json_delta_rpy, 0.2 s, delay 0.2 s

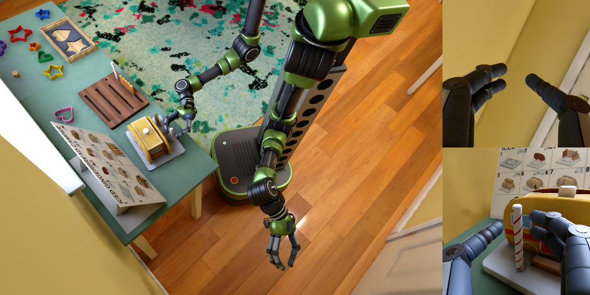R 477 88 856, 62 78 2, 78 -62 4, 33, tips 0 -26 145, 12 25 147, -12 25 147. L 207 695 969, 14 92 -36, -93 0 -36, 24, tips 0 21 145, 12 -20 147, -12 -20 147. Base. Camera 493 748 1927, -17 -45 -88, -97 22 7

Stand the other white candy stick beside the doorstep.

{"right": {"position": {"x": -4.3, "y": -5.8, "z": -0.8}, "grip": 0.27}}
